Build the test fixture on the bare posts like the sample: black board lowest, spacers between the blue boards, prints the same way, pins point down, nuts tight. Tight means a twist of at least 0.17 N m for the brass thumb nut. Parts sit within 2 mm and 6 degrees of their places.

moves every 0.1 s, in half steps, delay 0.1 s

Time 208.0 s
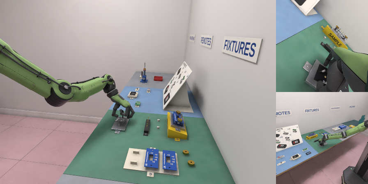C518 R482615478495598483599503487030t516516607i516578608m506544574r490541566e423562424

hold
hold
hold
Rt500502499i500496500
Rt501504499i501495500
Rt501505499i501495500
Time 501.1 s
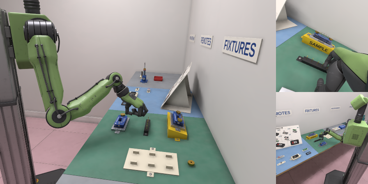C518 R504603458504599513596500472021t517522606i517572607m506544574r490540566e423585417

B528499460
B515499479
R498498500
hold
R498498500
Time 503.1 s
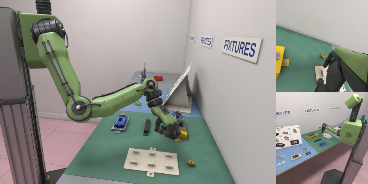C518 R536603412495600496569500428021t517522606i517572607m506544574r490540566e451570408

R553496409502534498500
R546498417503530495500
R540498428503524493500
R531498444503518491500
R521498460501512494500
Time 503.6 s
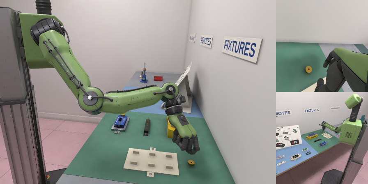C518 R548603392498600499550501413021t517522606i517572607m506544574r490540566e462562408

R508498478501506496500
hold
R498498500500500498500
hold
R500502500
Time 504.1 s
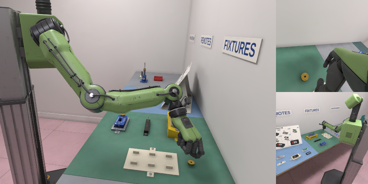C518 R549603390500600499547500412021t517522606i517572607m506544574r490540566e462560407

R507516505500492500500
R514530512500486502500
R519542517500478502500
R522548519500476500500
R520550519500478498500
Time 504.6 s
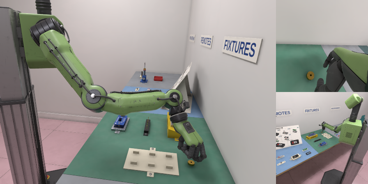C518 R552611392499600500559500419021t517522606i517572607m506544574r490540566e463562410

R515544514500482498500
R510536508500486498500
R503530504500490500500
R500518502
hold
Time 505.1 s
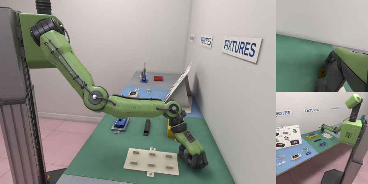C518 R554620394499600500568500426021t517522606i517572607m506544574r490540566e463563413

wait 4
R498498498
hold
hold
hold
Rt501505500i501495500
R500500500
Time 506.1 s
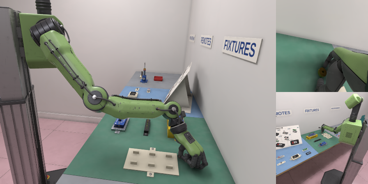C518 R554620394500600500567500426021t517522606i517572607m506544574r490540566e463563413

Rt500504500
Rt500502500i500495500
Ri500495500
Rt500502500
Rt500503500
